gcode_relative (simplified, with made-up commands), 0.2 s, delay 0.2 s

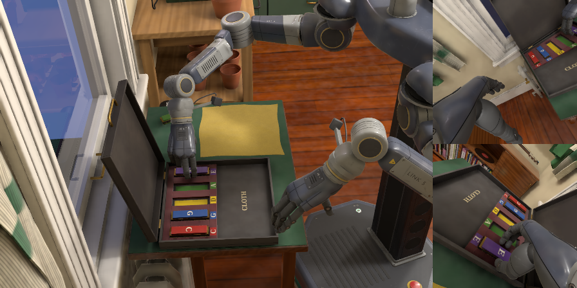R 566 -114 36, -1 1 -100, 31 95 0, 30, tips 15 24 124, 24 68 125, 6 69 125, -10 42 57, -22 42 52. L 421 295 204, 0 0 -100, -98 18 0, 96, tips 15 12 123, 21 -106 124, 4 -106 125, -13 -107 122, -28 -104 102. Base. Camera 796 981 1092, -21 -73 -66, -94 32 -6

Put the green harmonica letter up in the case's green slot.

T1 G91 G1 X-4.0 Y-39.6 Z12.4 A-0.1 B0.1 C3.6 S30.9
T1 M100 (index) 0.0 1.7 -0.1
T1 M100 (ring) 0.0 0.0 2.2
T1 M100 (little) 0.1 -0.4 3.6
T2 G91 G1 X0.0 Y0.4 Z-0.1
